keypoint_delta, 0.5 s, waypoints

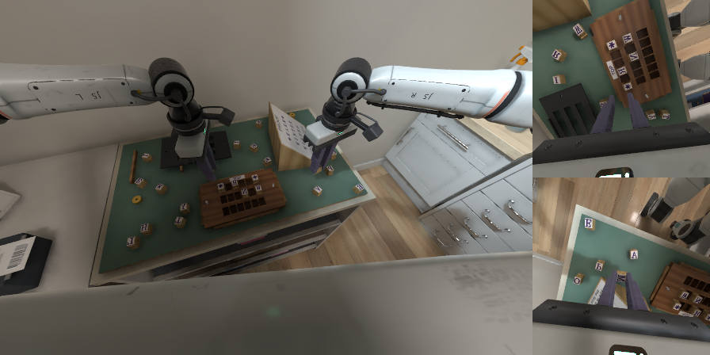R 158 432 332, 1 100 0, -88 1 -48, 20. L -160 420 303, 1 100 1, 7 1 -100, 29. Base. Head -5 56. Camera 512, 0 83 56, 100 0 0

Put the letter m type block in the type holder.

R343500477493501464504500536 L345514483487500501515500499 B500500500
